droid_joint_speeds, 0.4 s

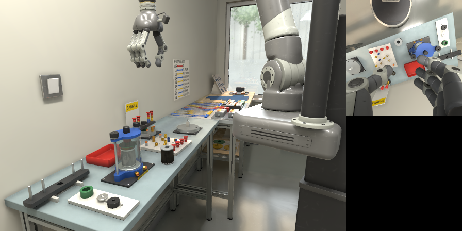R joints 35 14 70 96 -42 96 -79, 484 201 1276, -1 -1 -100, 4 100 -1, 51, tips 0 -38 176, 30 36 178, 0 36 178, -30 36 178. Torso joints 827. Base. Camera -173 772 1257, 67 -71 -22, -73 -69 -3

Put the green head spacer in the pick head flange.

[-0.93, 0.43, -0.23, -0.12, -0.33, -0.13, 0.84, 0.65, 0.000, 0.000, 0.000, 0.000, 0.000, 0.000, 0.000, 0.000, 0.000, 0.000, 0.000, 0.000, 0.000, 0.000, 0.000, 0.000]
